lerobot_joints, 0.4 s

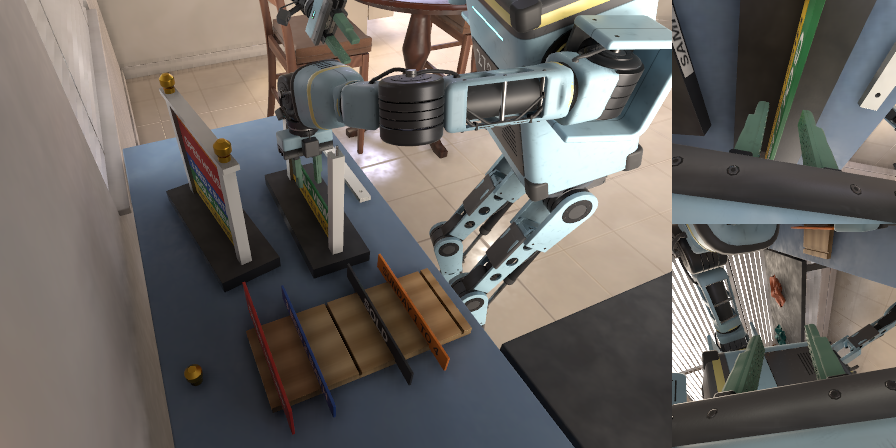R joints 104 41 -76 98 -34 68 -162, 420 -41 345, -42 82 -40, 26 -31 -91, 44. L joints 113 14 -109 79 94 -80 -9, 523 82 103, -3 14 -99, -96 -28 -1, 33. Torso joints 458. Base. Camera 564 902 761, -9 -71 -70, -99 12 0
{"right_j1.pos": 103.8, "right_j2.pos": 40.8, "right_j3.pos": -75.7, "right_j4.pos": 98.5, "right_j5.pos": -34.3, "right_j6.pos": 68.1, "right_j7.pos": -162.0, "right_grip.pos": 40, "left_j1.pos": 112.6, "left_j2.pos": 13.7, "left_j3.pos": -109.2, "left_j4.pos": 79.3, "left_j5.pos": 94.3, "left_j6.pos": -80.4, "left_j7.pos": -8.8, "left_grip.pos": 30, "t1.pos": 457.7, "forward.pos": 0.0, "left.pos": 0.0, "turn_left.pos": 0.0}

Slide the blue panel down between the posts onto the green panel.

{"right_j1.pos": 103.8, "right_j2.pos": 40.8, "right_j3.pos": -75.7, "right_j4.pos": 98.5, "right_j5.pos": -34.3, "right_j6.pos": 68.1, "right_j7.pos": -161.9, "right_grip.pos": 40, "left_j1.pos": 115.0, "left_j2.pos": 14.7, "left_j3.pos": -107.6, "left_j4.pos": 80.6, "left_j5.pos": 95.6, "left_j6.pos": -83.1, "left_j7.pos": -9.1, "left_grip.pos": 30, "t1.pos": 457.7, "forward.pos": 0.0, "left.pos": 0.0, "turn_left.pos": 0.0}
